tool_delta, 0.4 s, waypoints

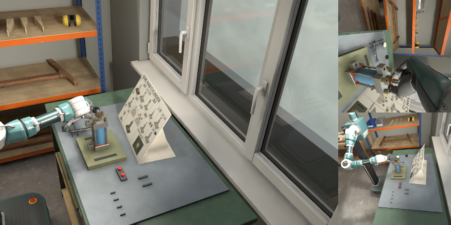R -294 893 1269, 49 73 47, -69 0 72, 11, tips 14 28 125, 16 65 127, 6 44 74, -10 40 66, -22 39 59. Base. Camera 1920, 3 56 83, 100 -6 0

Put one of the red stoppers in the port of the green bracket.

R489499487500500500501t500500500i500500500m500500500r500500500l500500500 B500500500
